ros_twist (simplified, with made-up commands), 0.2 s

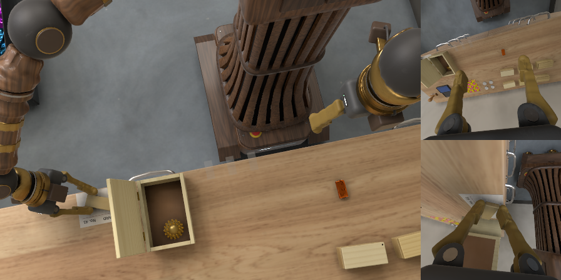R 428 -577 19, 22 54 -82, -93 38 0, 25. L 423 -78 336, 0 0 -100, 0 100 0, 100. Camera 555 -329 983, -21 4 -98, 20 98 0

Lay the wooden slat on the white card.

right_twist: {linear: {x: -0.002, y: -0.002, z: 0.001}, angular: {x: -0.03, y: 0.01, z: 0.01}}
right_gripper: {position: 0.040}
left_twist: {linear: {x: 0.000, y: 0.000, z: 0.000}, angular: {x: 0.00, y: 0.00, z: 0.00}}
left_gripper: {position: 0.100}
